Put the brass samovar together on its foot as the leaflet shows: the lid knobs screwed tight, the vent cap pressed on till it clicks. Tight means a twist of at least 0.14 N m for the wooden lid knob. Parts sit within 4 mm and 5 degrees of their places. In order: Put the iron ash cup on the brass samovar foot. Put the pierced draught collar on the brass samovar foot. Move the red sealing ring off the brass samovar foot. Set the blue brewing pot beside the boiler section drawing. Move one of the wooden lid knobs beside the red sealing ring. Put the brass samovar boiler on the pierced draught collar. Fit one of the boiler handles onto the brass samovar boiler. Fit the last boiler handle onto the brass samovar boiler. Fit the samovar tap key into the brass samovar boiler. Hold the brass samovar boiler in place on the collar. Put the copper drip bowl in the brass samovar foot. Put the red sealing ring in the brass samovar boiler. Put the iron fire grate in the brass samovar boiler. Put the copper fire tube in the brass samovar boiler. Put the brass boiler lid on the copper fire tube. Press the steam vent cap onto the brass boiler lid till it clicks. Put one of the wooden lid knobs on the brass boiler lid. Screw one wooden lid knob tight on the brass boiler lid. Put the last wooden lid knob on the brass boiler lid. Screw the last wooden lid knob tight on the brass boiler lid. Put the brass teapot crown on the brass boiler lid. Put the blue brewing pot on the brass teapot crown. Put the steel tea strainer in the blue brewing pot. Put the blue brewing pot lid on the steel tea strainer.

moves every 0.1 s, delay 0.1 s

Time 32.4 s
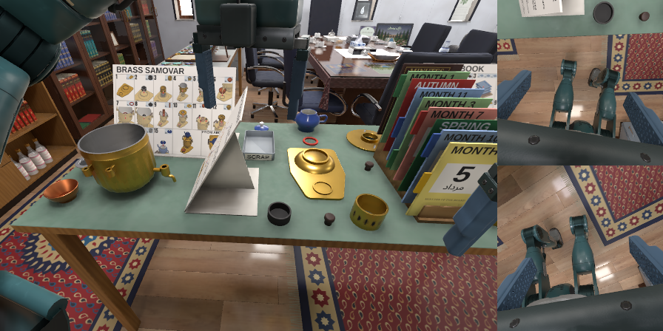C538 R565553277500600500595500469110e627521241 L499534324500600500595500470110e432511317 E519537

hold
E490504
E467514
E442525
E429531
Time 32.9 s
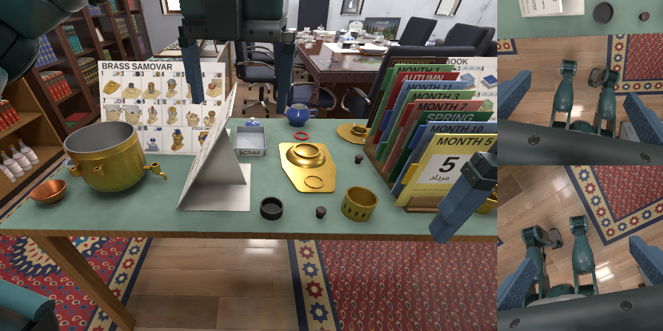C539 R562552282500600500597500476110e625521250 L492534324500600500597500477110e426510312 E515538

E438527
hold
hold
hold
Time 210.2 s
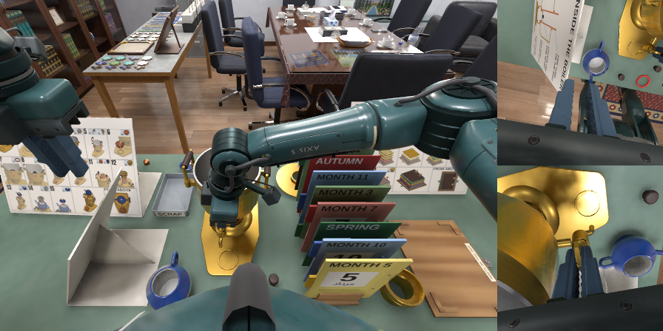C546 R485615314484599502501502400005e566542311 L435562304500600500600500502016e375532267 E500545

R503506505
R502508505
R502509505
R503509505
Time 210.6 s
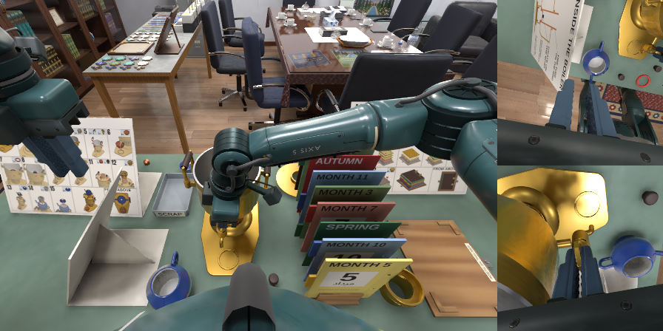C546 R485615314484599501501502400005e567542311 L435562304500600500600500502016e375532267 E500545

hold
hold
hold
hold
hold
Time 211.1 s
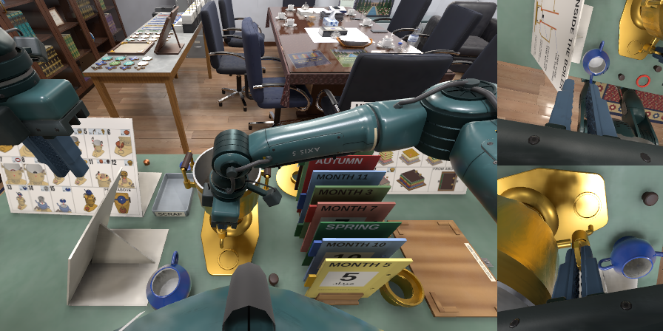C546 R485615314484599501501502400005e566542312 L435562304500600500600500502016e375532267 E500545

hold
R502505507
R502503507
R502501506
R502500506
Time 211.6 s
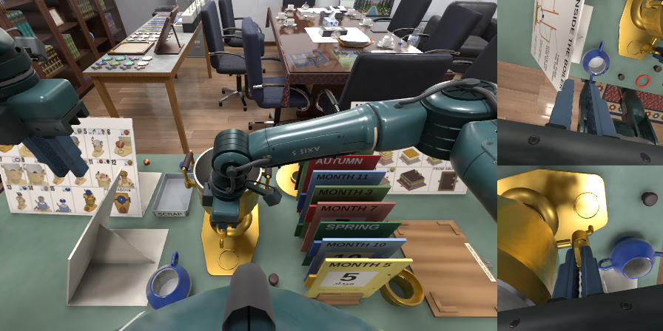C546 R485615314484599501501501400005e567542311 L435562304500600500600500502016e375532267 E500545

R502500506
hold
hold
hold
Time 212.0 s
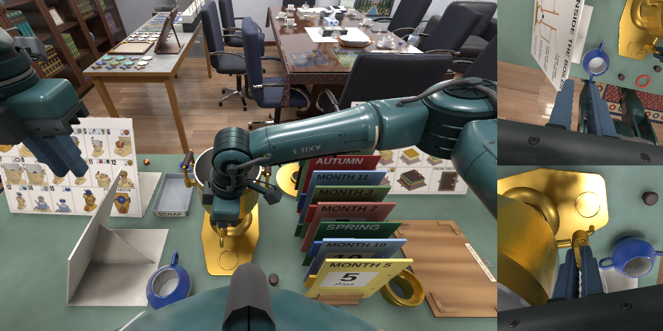C546 R485615314484599501501501400005e567542311 L435562304500600500600500502016e375532267 E500545

hold
hold
R500502504
R498502504
R497502504
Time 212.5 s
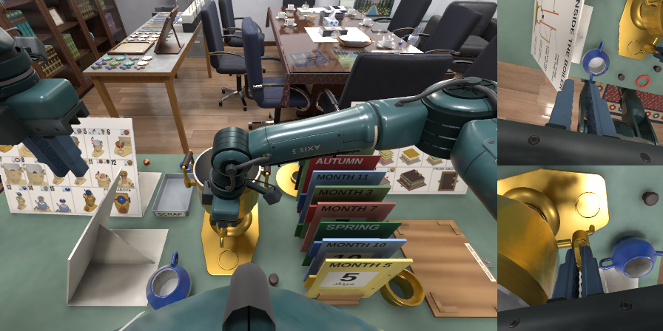C546 R485615314485599501501502400005e566542311 L435562304500600500600500502016e375532267 E500545

R496502504
R497504504
R498506504
R499508504
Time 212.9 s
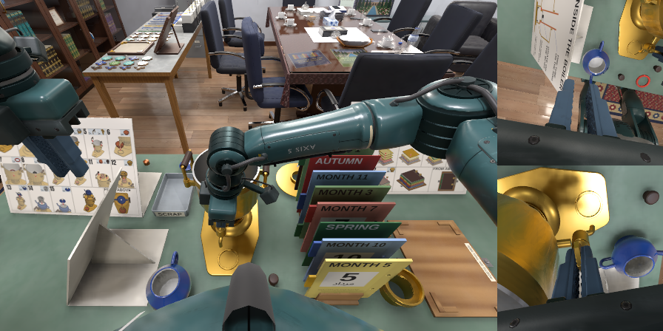C546 R484615314485599502501502400005e565542311 L435562304500600500600500502016e375532267 E500545

R499509504
R500509504
hold
hold
hold
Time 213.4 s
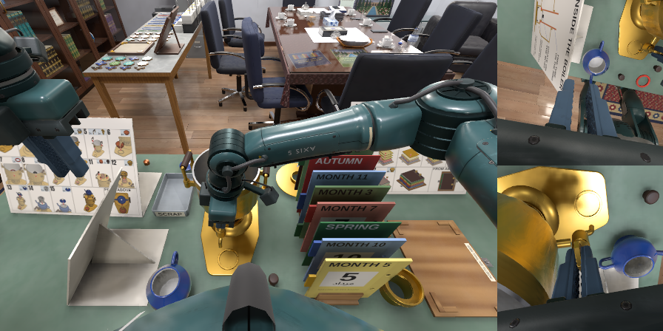C546 R484615314485599502501502400005e565542312 L435562304500600500600500502016e375532267 E500545

R500505505
R500503505
R500501505
R500499505
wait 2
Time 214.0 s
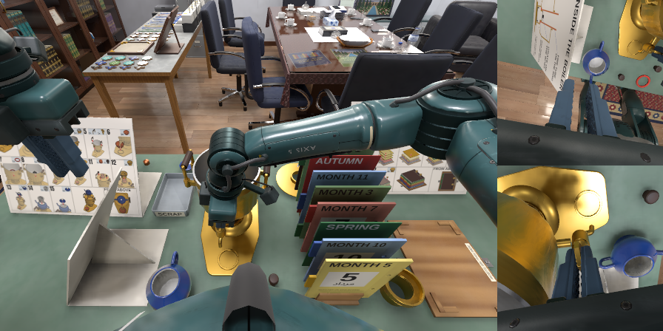C546 R484615314485599501501502400005e565542311 L435562304500600500600500502016e375532267 E500545

hold
hold
R501501502
R501500501
R502500501
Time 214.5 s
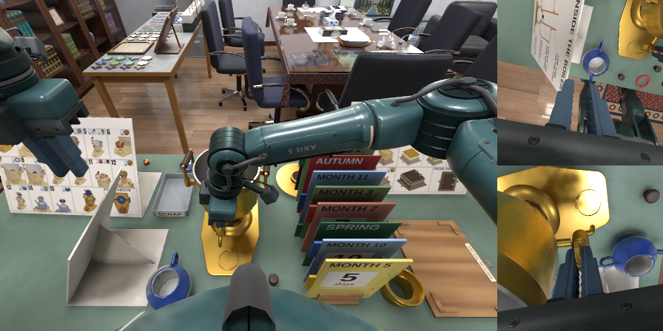C546 R484614314485599502501502400005e565542311 L435562304500600500600500502016e375532267 E500545

R503500501
R503500501
R504500502
R504500502
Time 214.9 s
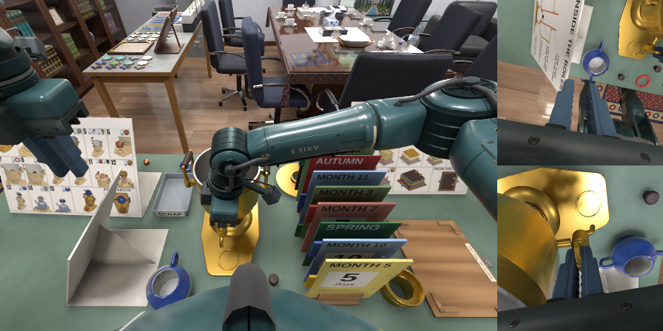C546 R485614314485599502501502400005e566542311 L435562304500600500600500502016e375532267 E500545

R505500502
R505501502e503494500
R504501502e502494500
R504500503e502498500
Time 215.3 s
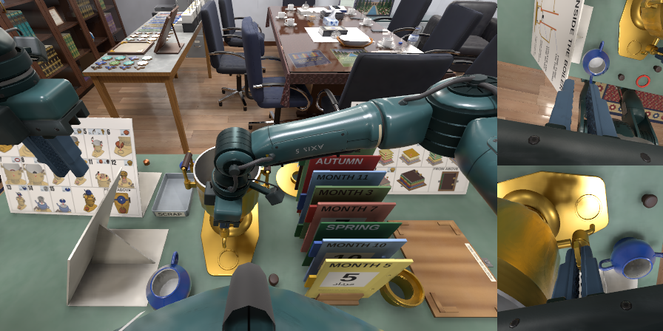C546 R487615314484599501501502400005e567541311 L435562304500600500600500502016e375532267 E500545

R504500503e503500500
Re502500500
hold
hold
